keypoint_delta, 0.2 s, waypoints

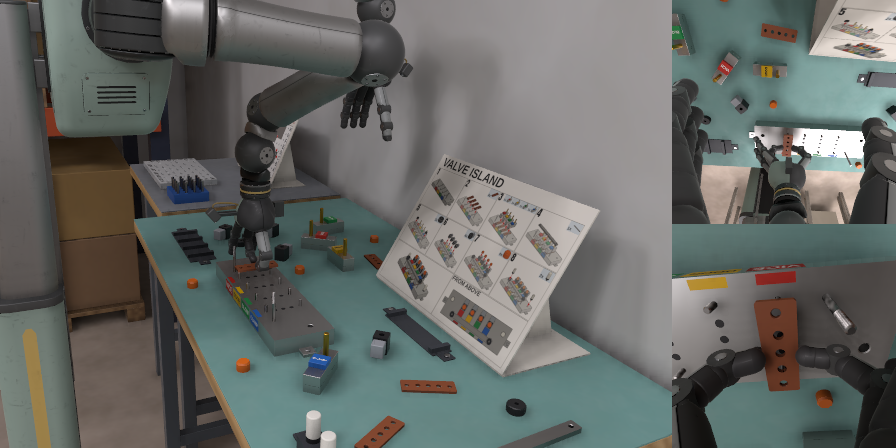R -144 482 1141, 0 100 0, -44 0 90, 22, tips 0 -23 129, 23 91 138, 0 16 131, -23 91 138. L 78 215 1276, 0 100 0, 42 0 -91, 126, tips 0 76 145, 23 -74 147, 0 -74 147, -23 -74 147. Base. Camera 534, 1 32 95, 100 -4 0

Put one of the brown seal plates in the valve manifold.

R500508500493499512507499486t500502499i500501500m500496499r500501500 L500499500 B500500500
